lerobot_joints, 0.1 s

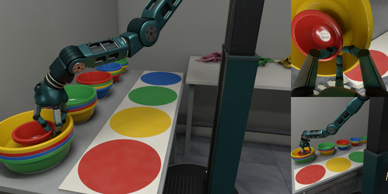R joints -50 39 47 -30 -50 -136, 483 414 98, 8 3 -100, -95 -31 -8, 21, tips 0 -18 152, 16 9 152, -17 10 153. Torso joints 751. Base. Camera 54 989 495, 19 -89 -40, -98 -21 -1
{"j1.pos": -50.5, "j2.pos": 38.8, "j3.pos": 47.2, "j4.pos": -29.5, "j5.pos": -50.0, "j6.pos": -135.5, "grip.pos": 14, "thumb_x.pos": 0.0, "thumb_y.pos": -18.2, "thumb_z.pos": 152.4, "index_x.pos": 16.4, "index_y.pos": 9.5, "index_z.pos": 152.3, "middle_x.pos": -16.7, "middle_y.pos": 9.7, "middle_z.pos": 152.5, "t1.pos": 751.4, "forward.pos": 0.0, "left.pos": 0.0, "turn_left.pos": 0.0}

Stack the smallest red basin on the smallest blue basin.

{"j1.pos": -50.5, "j2.pos": 38.8, "j3.pos": 46.5, "j4.pos": -29.9, "j5.pos": -49.4, "j6.pos": -135.1, "grip.pos": 8, "thumb_x.pos": 0.0, "thumb_y.pos": -13.1, "thumb_z.pos": 152.4, "index_x.pos": 12.4, "index_y.pos": 7.4, "index_z.pos": 152.3, "middle_x.pos": -12.7, "middle_y.pos": 6.6, "middle_z.pos": 152.5, "t1.pos": 751.4, "forward.pos": -0.1, "left.pos": 0.0, "turn_left.pos": 0.0}
